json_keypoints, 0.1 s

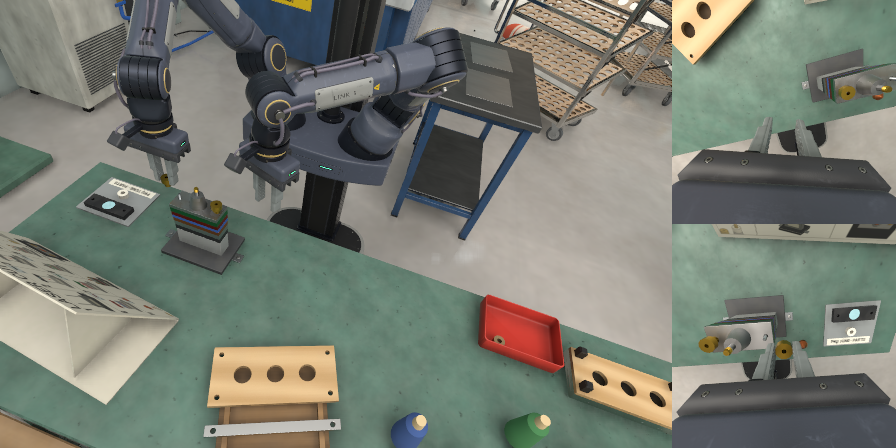R 517 -208 993, 0 0 -100, 1 -100 0, 24. L 519 30 1030, 0 0 -100, -34 -94 0, 33. Base. Camera 1032 253 1576, -68 -10 -73, -31 94 16
{"right": {"points": [517.4, -207.6, 1112.9, 517.0, -185.8, 992.9, 517.5, -229.5, 992.9]}, "left": {"points": [519.0, 30.0, 1150.3, 509.9, 5.6, 1030.2, 527.6, 55.2, 1030.3]}, "base": [0.0, 0.0, 0.000]}

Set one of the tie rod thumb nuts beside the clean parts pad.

{"right": {"points": [510.3, -241.8, 1080.0, 514.2, -232.6, 960.0, 505.8, -250.7, 960.0]}, "left": {"points": [521.3, -22.6, 1145.5, 507.0, -44.3, 1025.4, 535.0, 0.3, 1025.6]}}
